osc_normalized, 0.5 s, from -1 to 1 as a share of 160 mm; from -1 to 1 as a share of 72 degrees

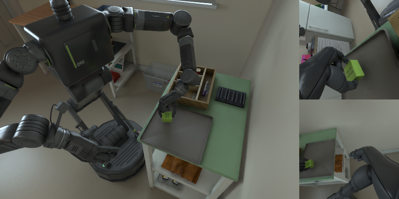R 396 -181 1029, -18 69 -70, 97 -1 -26, 96, tips 15 -12 123, 21 106 124, 4 106 125, -13 107 122, -28 104 102. L 413 148 851, 32 -38 -87, 77 64 0, 28, tips 15 -17 124, 15 -76 125, 7 -44 69, -10 -40 61, -21 -40 55. Base. Camera 739 -277 1565, -48 46 -74, 73 68 -5

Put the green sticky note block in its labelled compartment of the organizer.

[-0.002, 0.001, 0.001, 0.000, 0.000, 0.000, -1.00, 0.000, 0.000, 0.000, 0.000, 0.000, 0.000, 0.000, 0.000, 0.000, 0.000, 0.000, 0.000, 0.000, 0.000, 0.000, -0.001, 0.002, 0.188, 0.000, 0.000, 0.000, 0.72, 0.000, 0.000, 0.000, 0.005, 0.006, 0.000, 0.000, -0.001, -0.032, 0.001, -0.005, -0.021, -0.007, -0.002, -0.019, 0.000, 0.000, 0.000]
